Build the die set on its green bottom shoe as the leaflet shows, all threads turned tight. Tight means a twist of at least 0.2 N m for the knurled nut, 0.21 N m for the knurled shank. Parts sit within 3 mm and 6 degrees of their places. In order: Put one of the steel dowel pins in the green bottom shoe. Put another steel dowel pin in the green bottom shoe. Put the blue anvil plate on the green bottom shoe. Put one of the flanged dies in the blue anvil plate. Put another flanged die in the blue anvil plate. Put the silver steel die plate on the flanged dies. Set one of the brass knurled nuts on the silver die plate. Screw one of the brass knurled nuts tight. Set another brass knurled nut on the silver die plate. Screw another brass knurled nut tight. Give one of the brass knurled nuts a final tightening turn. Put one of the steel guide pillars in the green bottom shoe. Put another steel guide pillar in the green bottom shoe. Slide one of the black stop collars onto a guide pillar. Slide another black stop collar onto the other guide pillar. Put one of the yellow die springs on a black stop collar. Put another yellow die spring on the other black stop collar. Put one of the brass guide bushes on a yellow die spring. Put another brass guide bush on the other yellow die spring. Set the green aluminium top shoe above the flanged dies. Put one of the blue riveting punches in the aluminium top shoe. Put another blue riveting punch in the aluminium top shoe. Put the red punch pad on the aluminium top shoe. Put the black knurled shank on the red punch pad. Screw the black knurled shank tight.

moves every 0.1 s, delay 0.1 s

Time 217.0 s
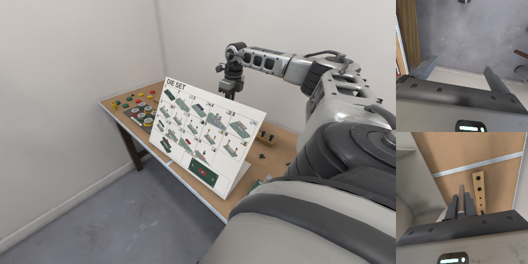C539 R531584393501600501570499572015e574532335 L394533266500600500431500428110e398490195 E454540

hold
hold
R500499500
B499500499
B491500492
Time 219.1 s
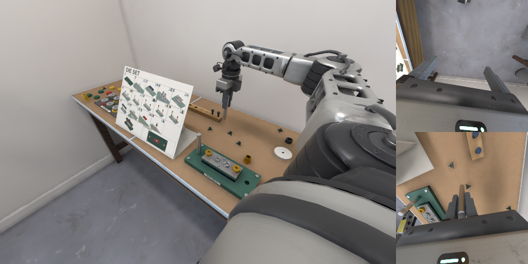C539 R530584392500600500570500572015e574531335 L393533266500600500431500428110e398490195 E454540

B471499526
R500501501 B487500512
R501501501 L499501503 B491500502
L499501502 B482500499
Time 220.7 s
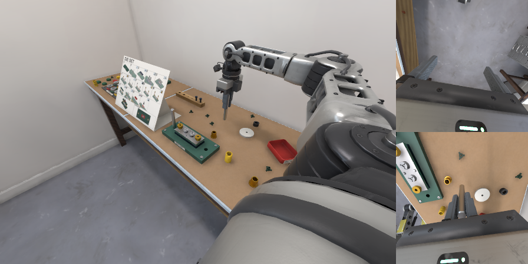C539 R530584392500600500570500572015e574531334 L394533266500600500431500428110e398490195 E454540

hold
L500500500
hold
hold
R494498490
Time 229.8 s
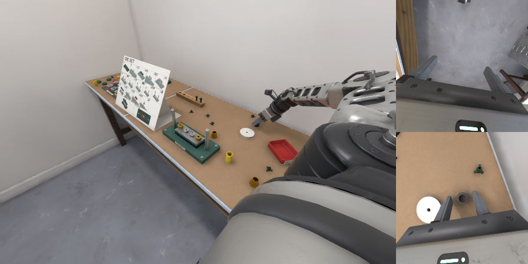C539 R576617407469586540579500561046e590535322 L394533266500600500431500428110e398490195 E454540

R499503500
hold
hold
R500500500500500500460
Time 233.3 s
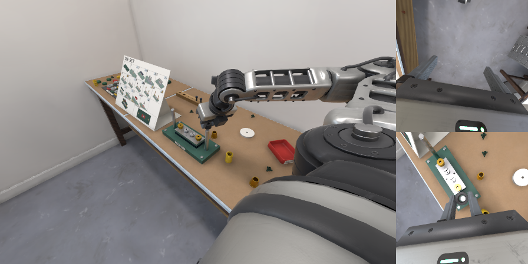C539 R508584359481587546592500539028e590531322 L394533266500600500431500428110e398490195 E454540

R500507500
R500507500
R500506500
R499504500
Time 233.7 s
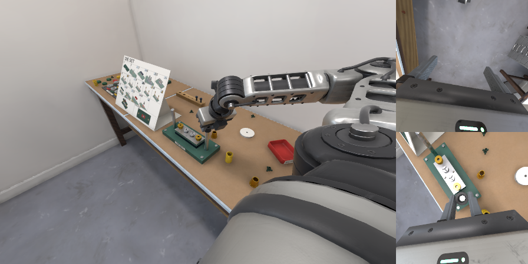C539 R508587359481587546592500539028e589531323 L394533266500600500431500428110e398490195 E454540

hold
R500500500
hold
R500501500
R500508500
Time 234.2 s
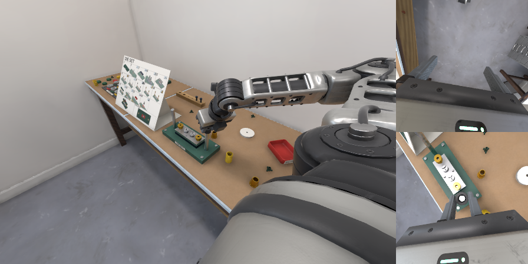C539 R508588358480587546592500539028e589531323 L394533266500600500431500428110e398490195 E454540

R500517500
R500526500
R500532500
R500534500
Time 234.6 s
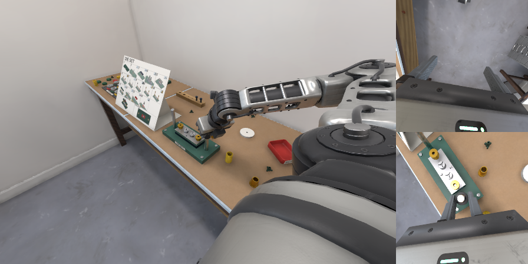C539 R508597359481587546592500539028e588532324 L394533266500600500431500428110e398490195 E454540

R500533499
R500528499
R500522500
R500515500
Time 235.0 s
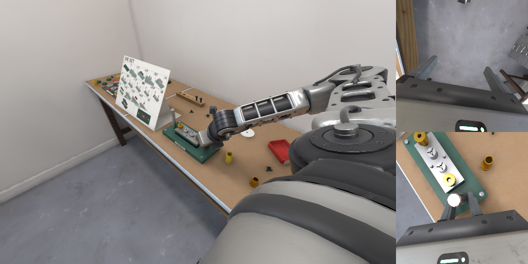C539 R508610359481587546592500539028e585534327 L394533266500600500431500428110e398490195 E454540

R500509500
hold
hold
hold
R500502500499500500510
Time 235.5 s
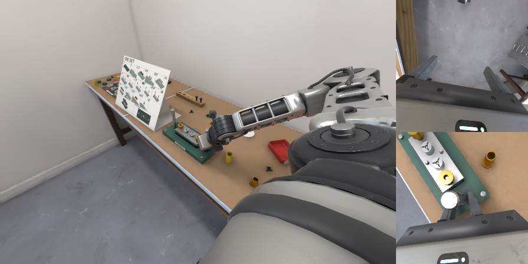C539 R508613359481586547592500539028e584536328 L394533266500600500431500428110e398490195 E454540

hold
hold
R500500500
R500493500
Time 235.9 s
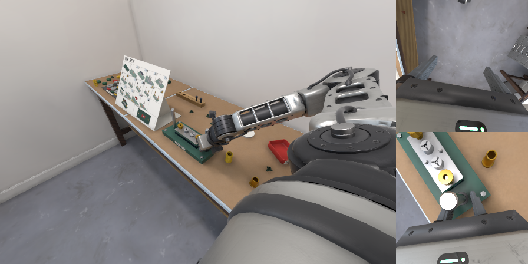C539 R508614359481587546592500539038e584536328 L394533266500600500431500428110e398490195 E454540

R500480500
R500465500
R501452500
R500447500
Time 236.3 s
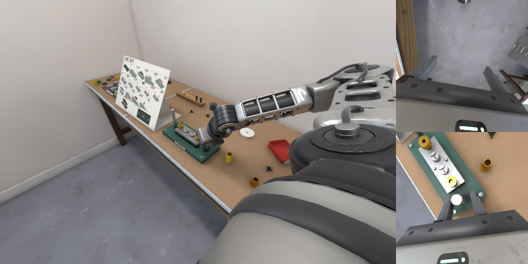C539 R508603359481587546592500539038e586534326 L393533266500600500431500428110e398490195 E454540

R498449500
R490453503500500499500
R478457507
R468459509
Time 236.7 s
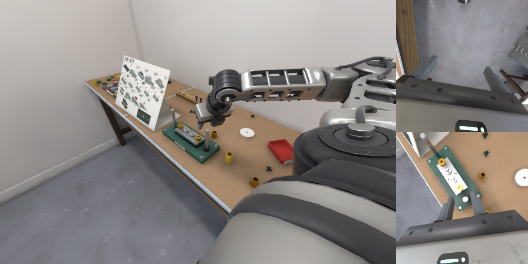C539 R505581359481587546592500539038e588531324 L393533266500600500431500428110e398490195 E454540

R464459509e463503528 Le500500500
R468463508
R476470507
R485483504
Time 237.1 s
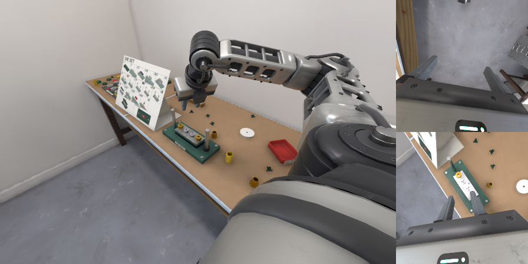C539 R491565363481587546592500539038e573532335 L394533266500600500431500428110e398490195 E454540

R493492502
hold
hold
hold
hold
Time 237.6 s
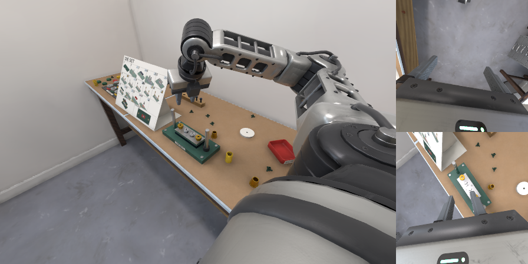C539 R488561363481587546592500539038e568532338 L394533266500600500431500428110e398490195 E454540

hold
R501501501
hold
R500501500
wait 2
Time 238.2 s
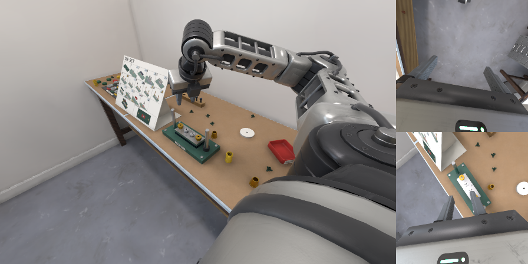C539 R488562364481587546592500539038e569532337 L394533266500600500431500428110e398490195 E454540

hold
B502500500
B506500500
B511500500
B516500500
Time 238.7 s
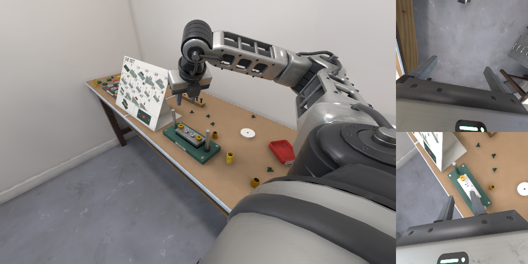C539 R488562364481587546592500539038e569532337 L393533266500600500431500428110e398490195 E454540

B520500500
B524500500
B528500500
B532500500
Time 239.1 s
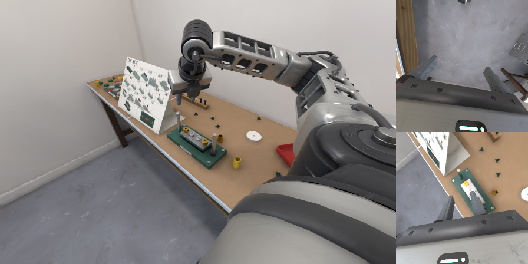C539 R488562364481587546592500539038e569532337 L393533266500600500431500428110e399490194 E454540

B536500500
B540500500
B544500500
B547500500
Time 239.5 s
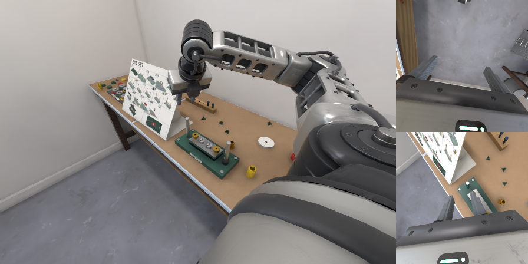C539 R488562364481587546592500539038e570532336 L393533266500600500431500428110e399490193 E454540

B550500500
B554500500
B557500500
B560500500
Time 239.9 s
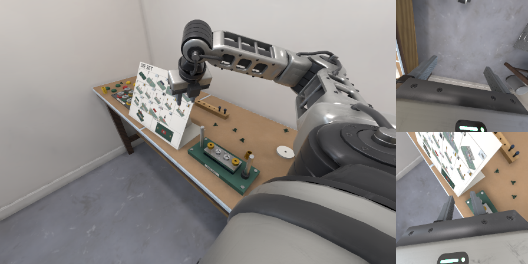C539 R488562364481587546592500539038e568532338 L393533266500600500431500428110e398490195 E454540

B562500500
B565500500
B567500500
B569500500
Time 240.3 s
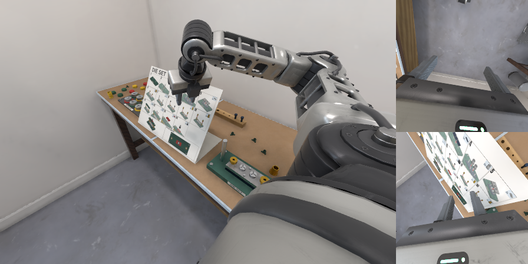C539 R488562364481587546592500539038e571532335 L393533266500600500431500428110e400490193 E454540

B571500500
B573500501
B574500501
B574500500
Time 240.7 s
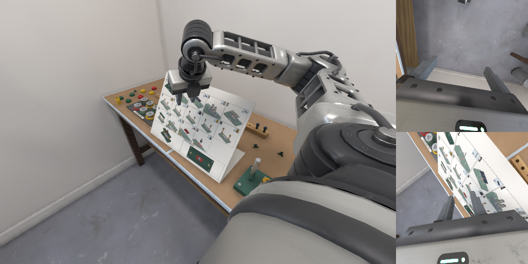C539 R488562364481587546592500539038e571532335 L394533266500600500431500428110e401490192 E454540

B575500500
B576500500
B576500500
B576500500
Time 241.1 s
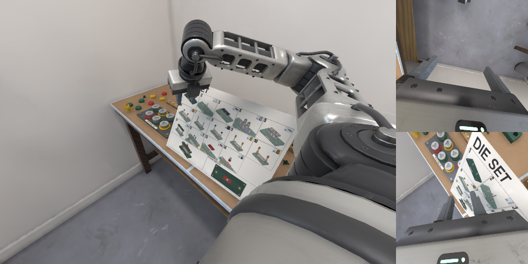C539 R488562364481587546592500539038e571532335 L394533266500600500431500428110e401490192 E454540

B575500500
B575500500
B574500500
B573500500
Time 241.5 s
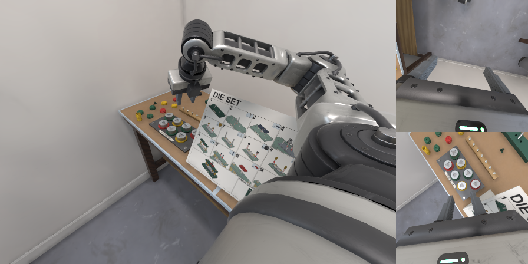C539 R488562364481587546592500539038e571532335 L394533266500600500431500428110e401490192 E454540

B572500500
B570500500
B568500500
B566500500
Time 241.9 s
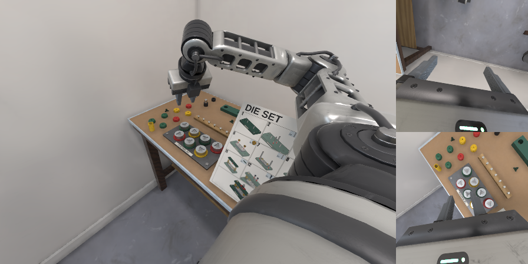C540 R488562364481587546592500539038e571532335 L394533266500600500431500428110e401490192 E454540

B564500500
B562500500
B559500500
B556500500
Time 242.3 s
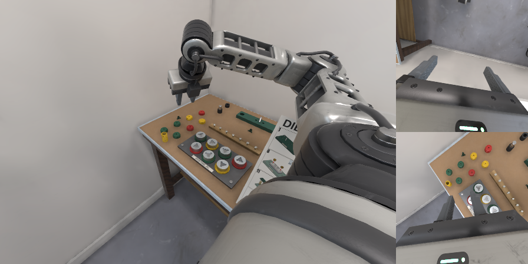C540 R488562364481587546592500539038e569532337 L394533266500600500431500428110e398490195 E454540

B553500500
B549500500
B545500500
B542500500
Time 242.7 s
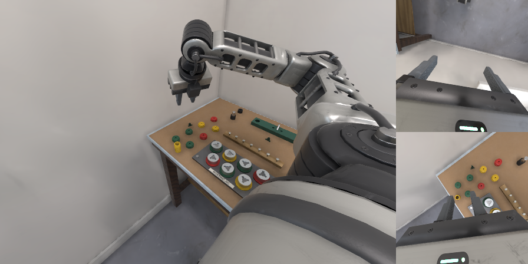C540 R488562364481587546592500539038e570532336 L394533266500600500431500428110e400490193 E454540

B539500500
B535500500
B530500500
B526500500
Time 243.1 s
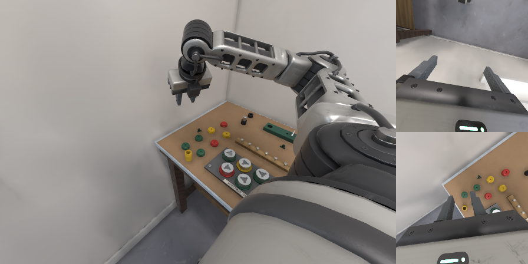C540 R488562364481587546592500539038e569532337 L394533266500600500431500428110e398490195 E454540

B522500500
B518500500
B513500500
B509500500
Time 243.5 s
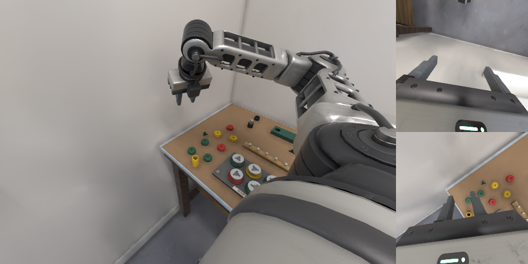C540 R488562364481587546592500539038e569532337 L394533266500600500431500428110e398490194 E454540

hold
hold
hold
hold
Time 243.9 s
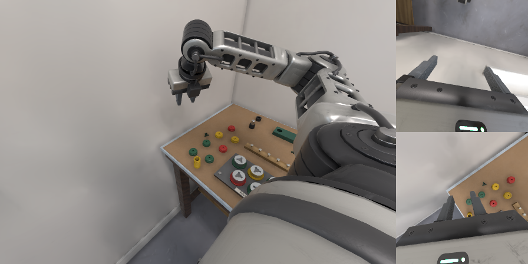C539 R488562364481587546592500539038e568532338 L393533266500600500431500428110e398490195 E454540

hold
R507502510
R516504522
R527507534
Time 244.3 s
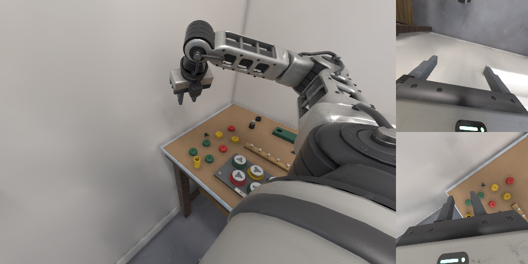C539 R491563368481587546592500539038e572532336 L394533266500600500431500428110e398490195 E454540

R536510542500500500509
R544513545
R548515545
R550517543
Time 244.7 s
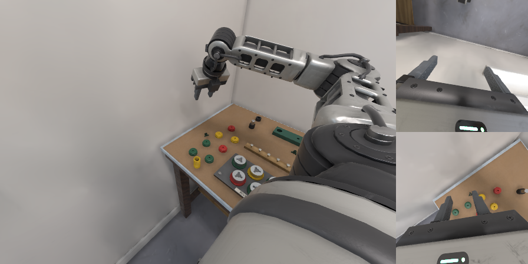C539 R507567384481587545592500539047e580532331 L394533266500600500431500428110e398490195 E454540

R552519540
R553521536
R554523534
R555525531
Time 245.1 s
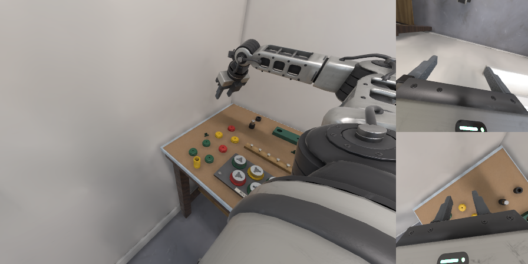C539 R532577403481587545592500539047e589531323 L394533266500600500431500428110e398490195 E454540

R556526528
R556528525
R556530522500500500500
R555533519
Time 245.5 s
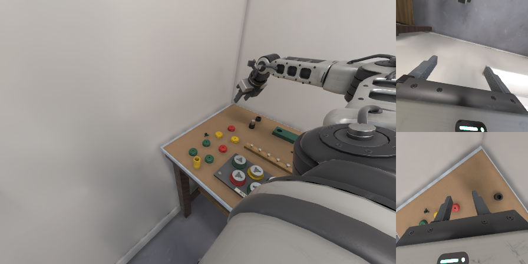C539 R553588413481587546592500539047e590530322 L394533266500600500431500428110e398490195 E454540

R554535516
R550538512
R544539508
R530534505
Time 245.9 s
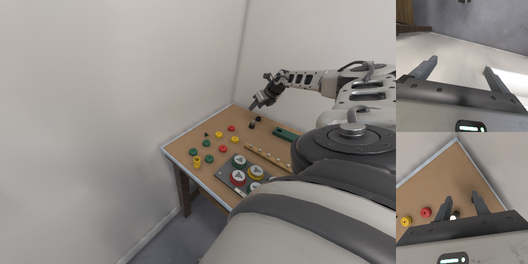C539 R578605420481587545592500539047e585534326 L394533266500600500431500428110e398490195 E454540

R516525503
R506514501
hold
R500500500
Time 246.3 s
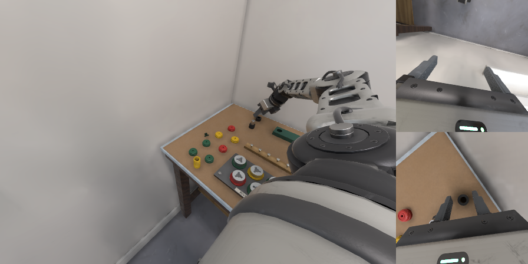C539 R582612420481587546592500539047e582538329 L393533266500600500431500428110e398490195 E454540

hold
hold
hold
R500499500
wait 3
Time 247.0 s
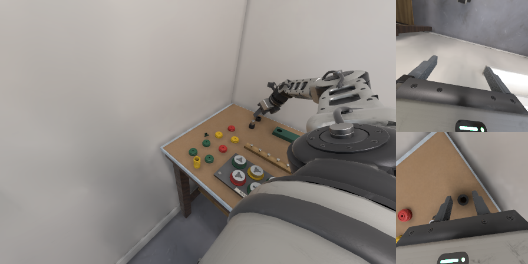C539 R582612420481587546592500539047e582538329 L394533266500600500431500428110e398490195 E454540

R500510498
R501519496
R501517497
R501509499
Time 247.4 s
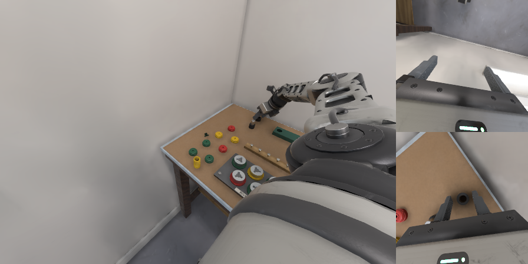C539 R583617419481587546592500539047e581539330 L394533266500600500431500428110e398490195 E454540

hold
hold
hold
R500500500500500500460
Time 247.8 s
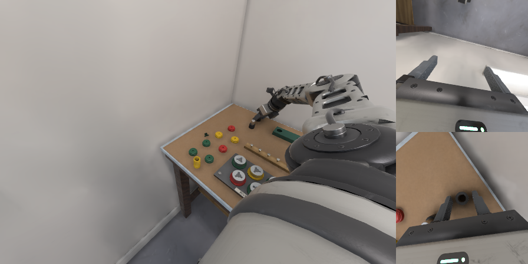C539 R583618419481587546592500539047e580540330 L394533266500600500431500428110e398490195 E454540

R500500500500500500460
R500500500500500500472
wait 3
R499488500
R499474500
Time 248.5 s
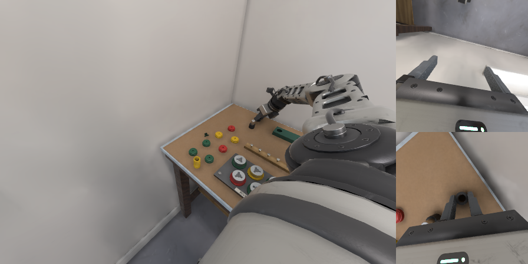C539 R582618419481587546592500539028e581539329 L394533266500600500431500428110e398490195 E454540

R497459499
R493451497
R488447494
R484448491
